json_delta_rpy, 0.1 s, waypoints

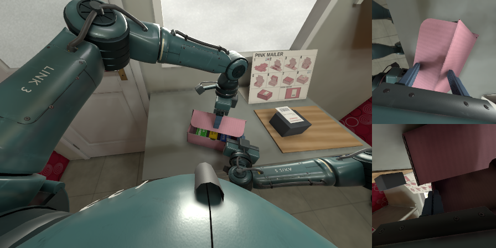R 445 -175 116, 96 -20 -18, 21 98 3, 1. L 466 -71 174, 0 1 -100, 99 -14 0, 69. Base. Head 7 49. Camera 107 10 533, 66 9 -75, 13 -99 0

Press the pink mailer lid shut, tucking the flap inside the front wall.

{"right": {"position": {"x": 0.6, "y": 0.3, "z": 1.6}, "rotation": {"roll": 0.5, "pitch": -0.5, "yaw": -0.1}, "grip": 0.15}, "left": {"position": {"x": -2.2, "y": 0.5, "z": -5.7}, "rotation": {"roll": -0.1, "pitch": 0.8, "yaw": 0.0}}, "base": {"forward": -0.2, "left": 0.0, "turn_left": 0.0}, "head": {"pan": 0.1, "tilt": 0.0}}
